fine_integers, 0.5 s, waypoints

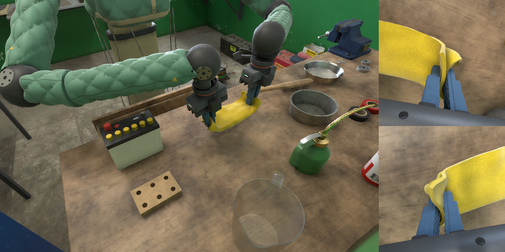R 749 -24 943, -1 13 -99, -9 99 13, 8. L 734 154 943, 2 -12 -99, -9 99 -12, 7. Base. Camera 1150 -291 1396, -64 31 -70, 48 88 -5
74902,-2381,94263,1418,-31251,-1976,840,73355,15354,94280,-1430,31224,-1888,738,0,0,0

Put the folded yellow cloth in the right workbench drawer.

57186,-5840,96266,478,-31312,-1909,418,56769,12240,96319,-458,31337,-1948,455,0,1,0
